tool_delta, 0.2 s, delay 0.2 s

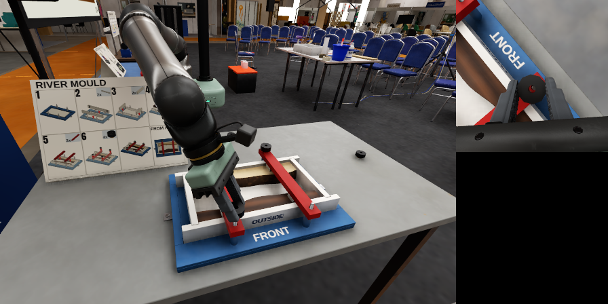R 23 316 297, 43 89 -15, -33 0 -94, 31. Base. Camera 437, 1 53 85, 100 -3 0

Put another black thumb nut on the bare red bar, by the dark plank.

R497502506500500499490 B500500500
